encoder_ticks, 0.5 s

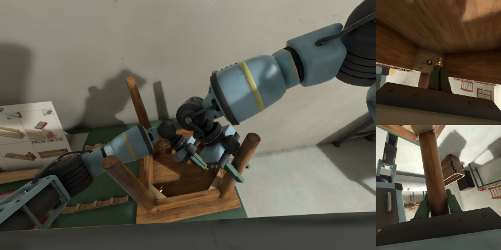R joints 136 9 -125 108 -48 100 28, 312 -158 257, -47 -62 -63, 79 -61 1, 36. L joints 76 16 -75 79 108 -67 -78, 405 -76 94, -44 -68 -58, 83 -55 1, 3. Torso joints 443. Base. Camera 171 -4 613, 66 -3 -75, -5 -100 0
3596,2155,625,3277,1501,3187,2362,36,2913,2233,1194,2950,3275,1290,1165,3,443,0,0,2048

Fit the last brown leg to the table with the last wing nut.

3586,2155,623,3274,1486,3172,2362,27,2889,2230,1179,2979,3258,1285,1155,0,443,0,0,2048
